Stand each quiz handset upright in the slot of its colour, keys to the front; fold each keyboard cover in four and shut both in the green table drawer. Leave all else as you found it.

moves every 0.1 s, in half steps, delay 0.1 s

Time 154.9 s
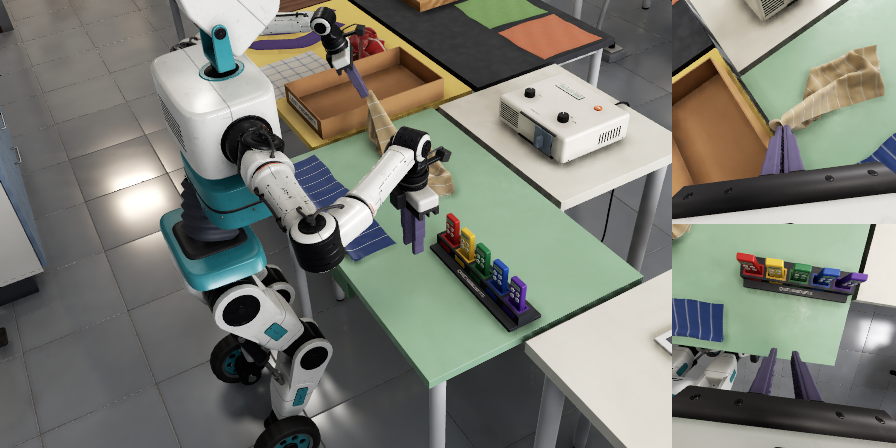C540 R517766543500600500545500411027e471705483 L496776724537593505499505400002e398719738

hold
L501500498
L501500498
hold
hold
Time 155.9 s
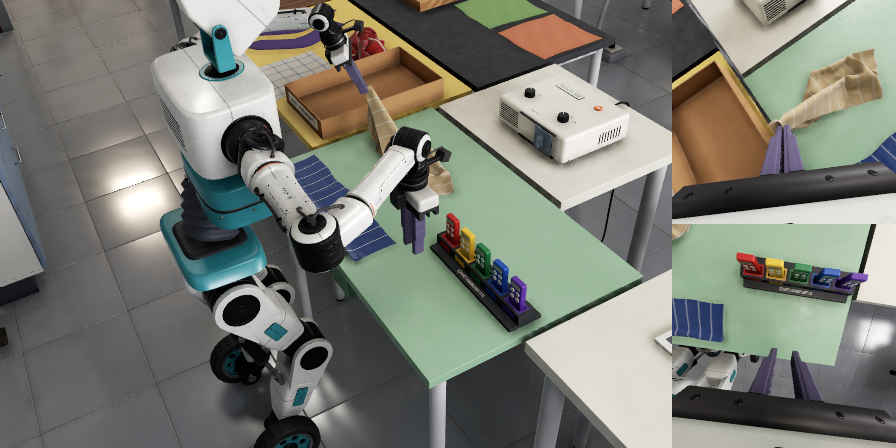C540 R517766543500600500545500411027e472705483 L496772726539592504499505400002e396718738

L496456521501502494500e482480504
L496454516501502494500
L497452510501502494500
L497450505499502493500
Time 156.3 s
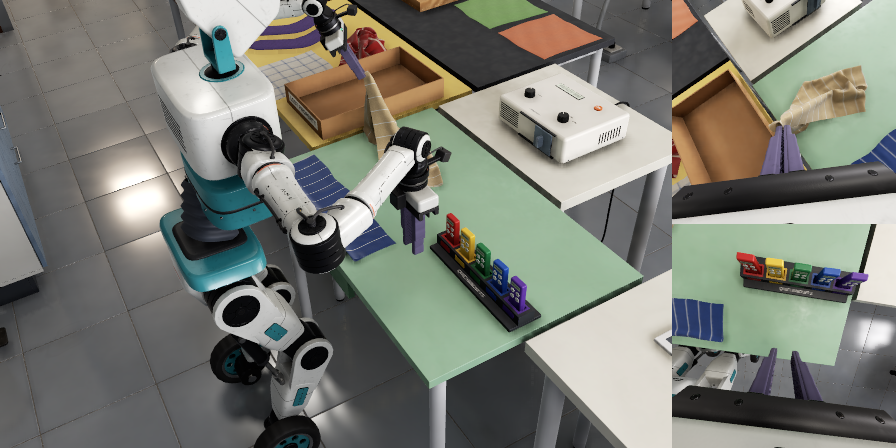C540 R517766543500600500545500411027e472705483 L495763731543590503497505400002e392714739

L499450502
L500450500500502496500
L502448501501502494500
L500452500501502494500
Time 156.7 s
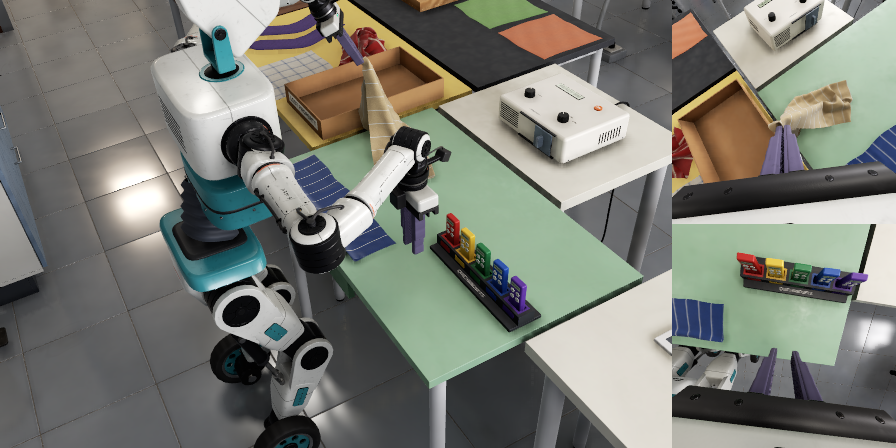C540 R517766543500600500545500411027e472705483 L494752731547588503496505400002e391712740

L500470500
L500492500
hold
hold
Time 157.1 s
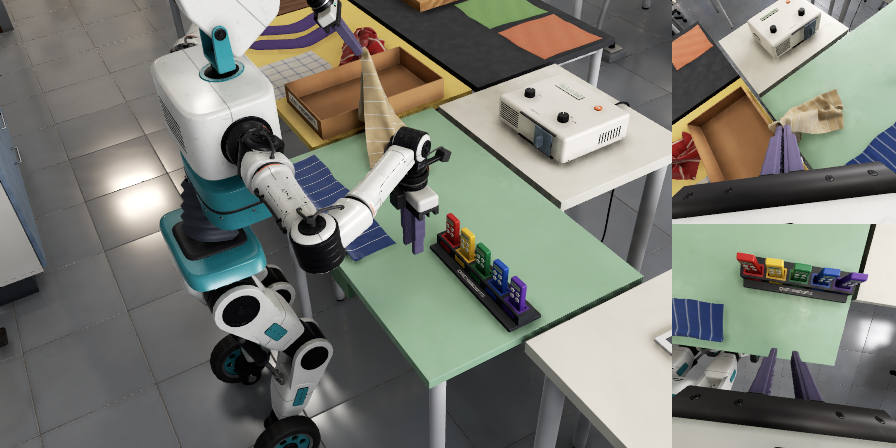C540 R517766543500600500545500411027e472705483 L494745731549587503495506400002e390710740

hold
hold
L499500502
hold
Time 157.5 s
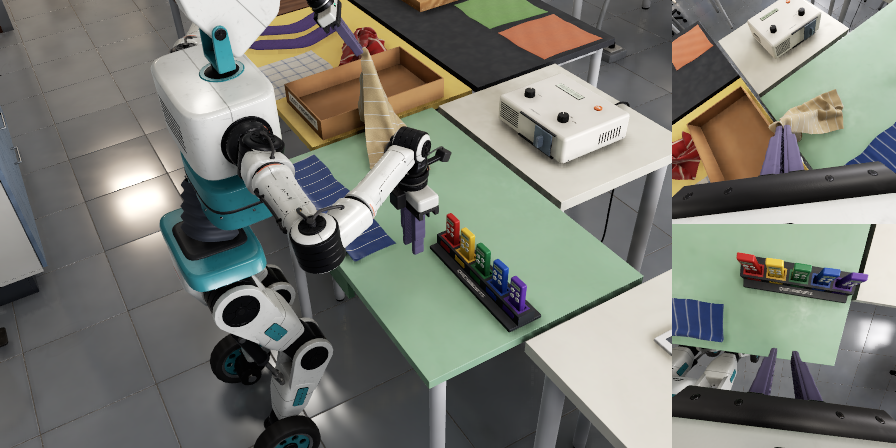C540 R517766543500600500545500411027e472705483 L494745731550587503495506400002e390710740

L499500502
hold
hold
hold
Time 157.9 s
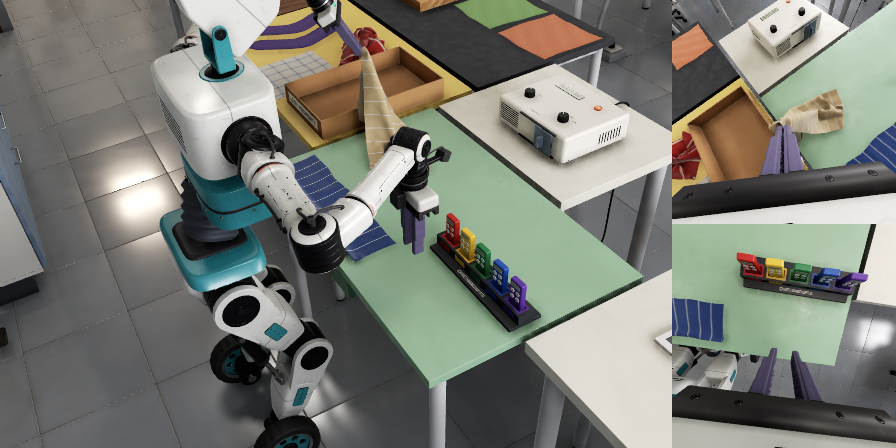C540 R517766543500600500545500411027e472705483 L494745732550587503495506400002e390710740

hold
hold
hold
hold
hold
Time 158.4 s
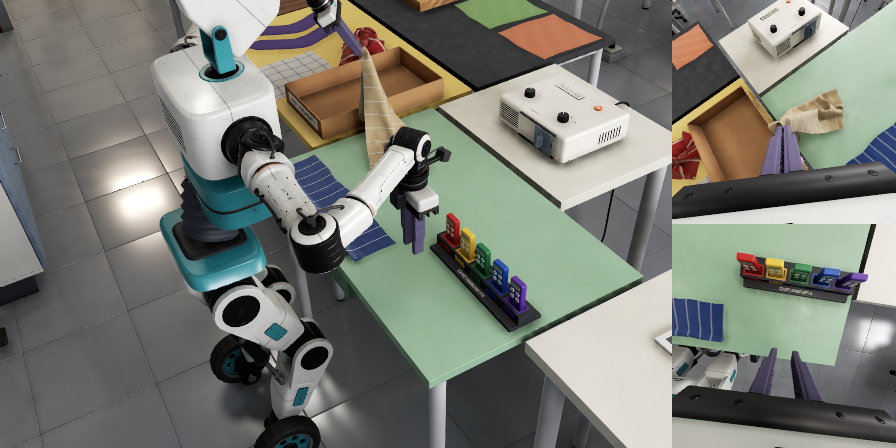C540 R517766543500600500545500411027e472705483 L494745732549587503495506400002e390710740

hold
hold
hold
hold
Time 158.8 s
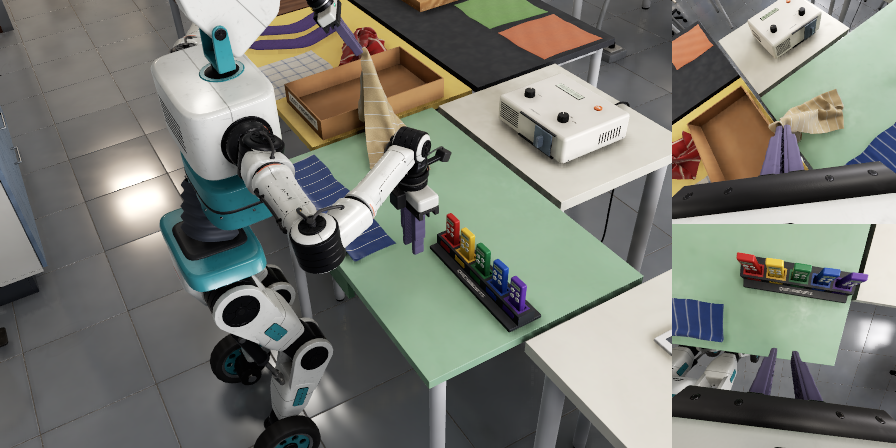C540 R517766543500600500545500411027e472705483 L494745732549587503495506400002e390710740

hold
hold
hold
hold
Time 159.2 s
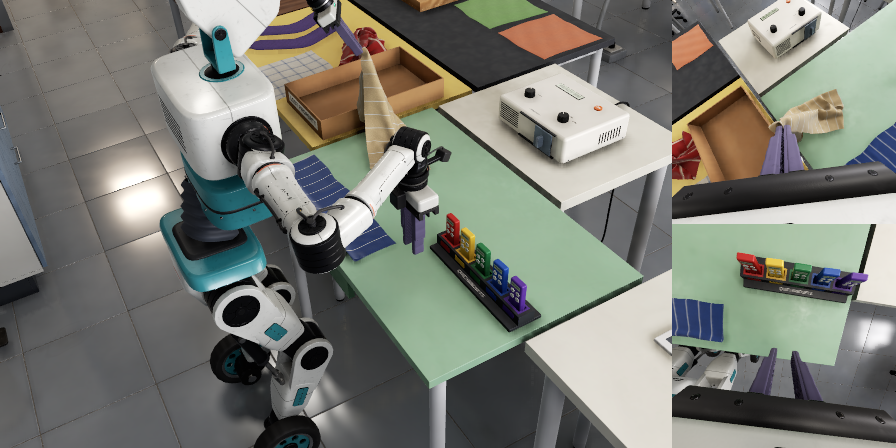C540 R517766543500600500545500411027e472705483 L494745732550587503495506400002e390710740

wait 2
R510512550502502496503
R519522599504504493507
R523526617503504490500 L502502501498500499500
R522526615503506490504e592528567
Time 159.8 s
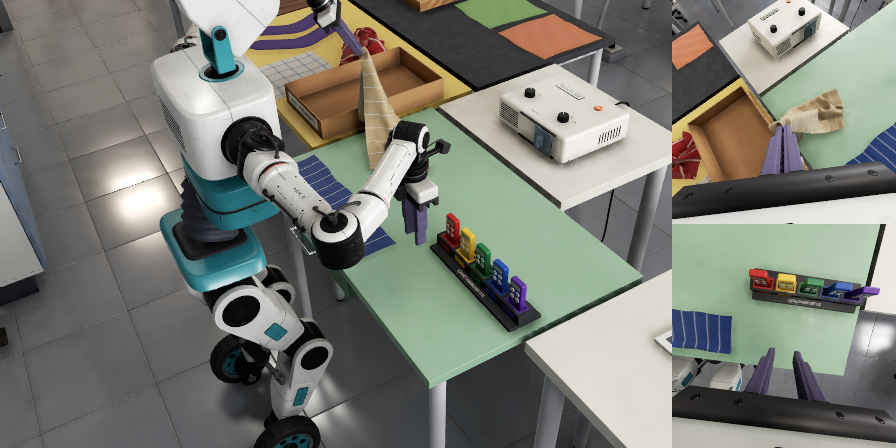C540 R519769556503600501543500410034e480708488 L494745732549587503495506400002e390710740

R521524616503506490500e586526573
R523524617505504491500e581524584
R521526616505504491500e571530590
R522524615505504491500e562528594
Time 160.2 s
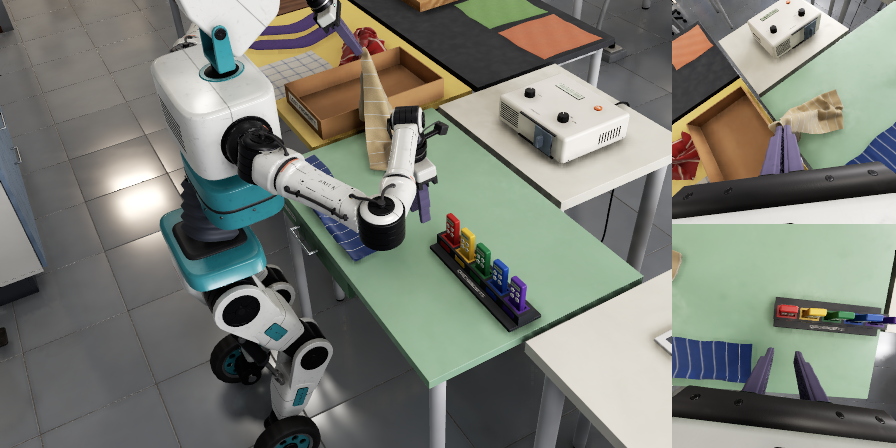C540 R525775582510599503540498408038e500714504 L494745732550587502495505400002e390710740

R522524615505504491500 L500498500
R524526616505504491500
R524526616505506489500
R522526615505506489500
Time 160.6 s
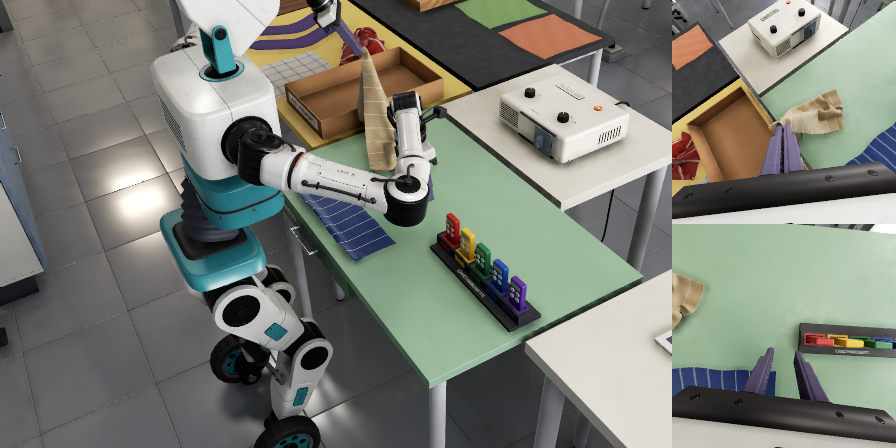C540 R530780607516599504536498407038e512720527 L494745732550587502495505400002e390710740

R522526615505504491500
R521526616505504491500
R524524616505504489500
R524524616505504489500
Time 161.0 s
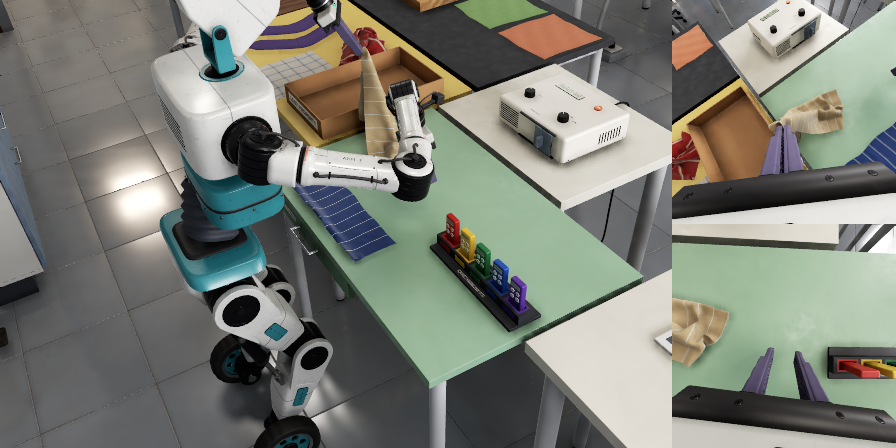C540 R534786633523597506532498405038e517724550 L494745732550587502495505400002e390710740

R524524616505504489500
R524526616505504489500
R525526614505504489500
R525524614507504490500
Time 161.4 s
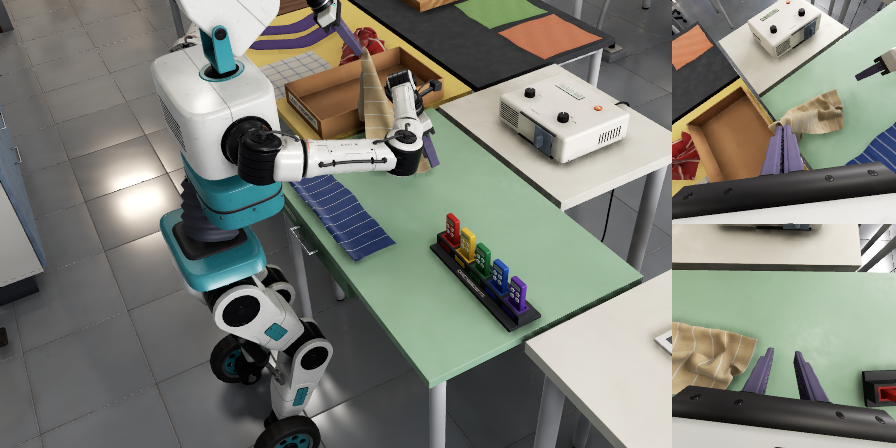C540 R539791658530595508529499404038e514726575 L494745732550587502495505400002e390710740

R524522607507504490500
R522520597505504491500
R516514565
R508506529
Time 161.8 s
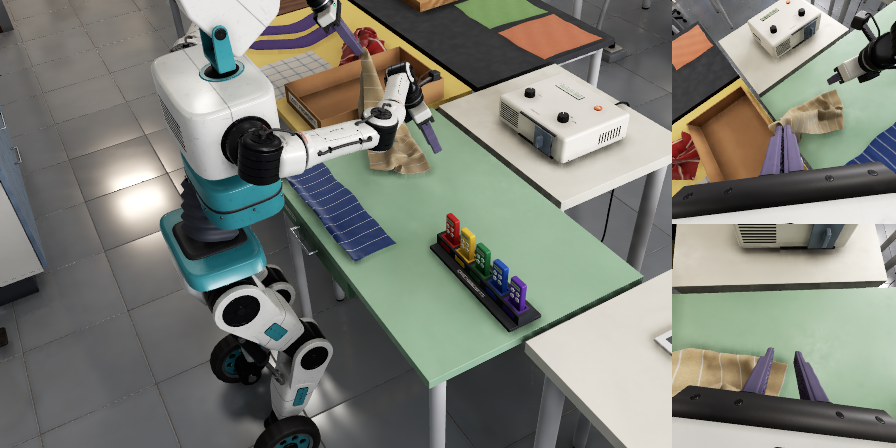C540 R543796680535593509526500403038e502726599 L494745732550587502495505400002e390710740

hold
R504500500
hold
hold
hold
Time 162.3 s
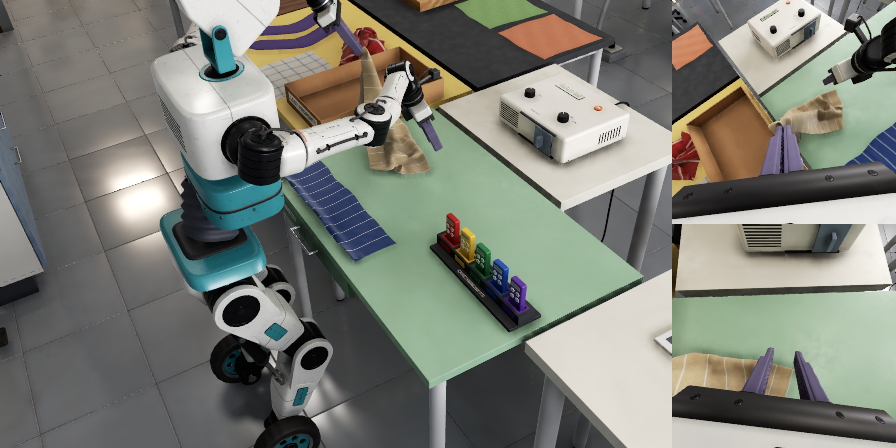C540 R544796682536593510526500403038e498725604 L494745732550587502495505400002e390710740

hold
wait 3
R485530495501498498500
R473560491501496498500
R477570493500496500500
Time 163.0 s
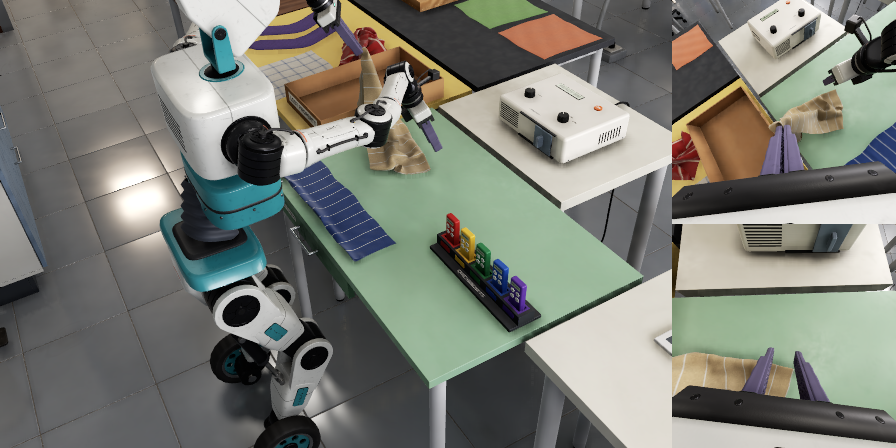C540 R543799682536593510527500404038e499727603 L494745732550587502495505400002e390710740

R488562496
R494546499
R498528499
R500512500
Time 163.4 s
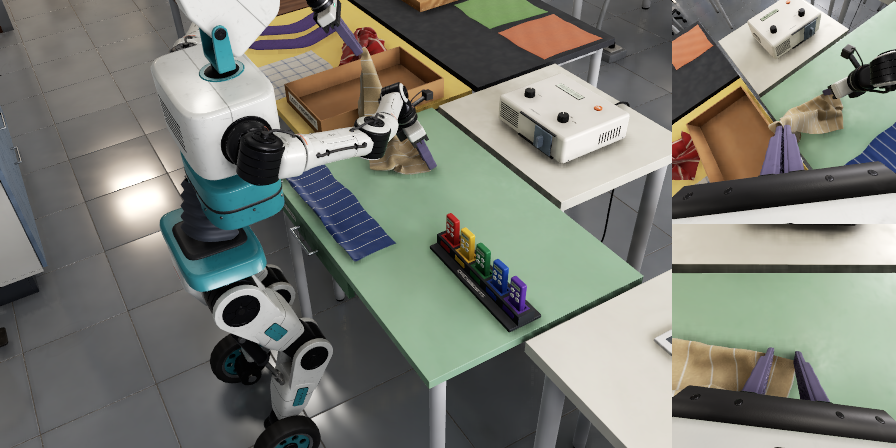C540 R540812680536593511528500404038e497733602 L494745732550587502495505400002e390710740

R500510500501500503490
R498510504
R498510508500500500490
R496510512500500500490
